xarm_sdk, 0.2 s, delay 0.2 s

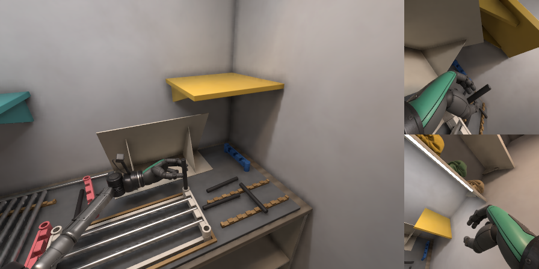R 359 -100 784, 56 31 -77, 67 37 64, 27, tips 15 26 124, 24 68 125, 6 68 125, -10 40 67, -21 39 59. L 564 305 136, 10 -99 -1, -99 -10 -3, 28, tips 15 -25 124, 24 -69 125, 6 -67 125, -10 -40 62, -22 -40 55. Base. Head 22 23. Camera 116 35 532, 83 35 -44, 38 -93 -2
right.set_servo_cartesian([358.8, -100.2, 783.9, 140.3, 0.1, 118.8])
right.set_gripper_position(237)
right.move_thumb(15.2, 25.9, 124.1)
right.move_index(23.6, 67.5, 125.3)
right.move_middle(6.0, 67.7, 125.4)
right.move_ring(-9.9, 40.0, 66.5)
right.move_little(-21.0, 39.2, 59.5)
left.set_servo_cartesian([564.0, 305.2, 135.9, -100.3, -88.4, -163.7])
left.set_gripper_position(249)
left.move_thumb(15.2, -25.2, 124.0)
left.move_index(23.7, -69.0, 124.8)
left.move_middle(6.5, -67.5, 124.7)
left.move_ring(-9.6, -39.9, 61.8)
left.move_little(-21.8, -40.0, 55.3)
base.move(0.0, 0.0, 0.0)
head.move(22.3, 22.8)

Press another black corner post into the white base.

right.set_servo_cartesian([358.7, -100.2, 783.8, 140.3, 0.2, 118.8])
right.set_gripper_position(234)
right.move_thumb(15.2, 25.5, 124.3)
right.move_index(23.6, 67.4, 125.5)
right.move_middle(6.0, 67.9, 125.5)
right.move_ring(-9.8, 40.2, 66.0)
right.move_little(-21.1, 39.2, 58.9)
left.set_servo_cartesian([562.3, 322.9, 139.5, -115.0, -87.9, -149.0])
left.set_gripper_position(233)
left.move_thumb(15.5, -26.1, 124.3)
left.move_index(24.1, -67.2, 125.5)
left.move_middle(6.5, -68.3, 125.7)
left.move_ring(-9.7, -40.2, 65.4)
left.move_little(-20.8, -39.0, 59.3)
base.move(-0.1, -0.1, 0.0)
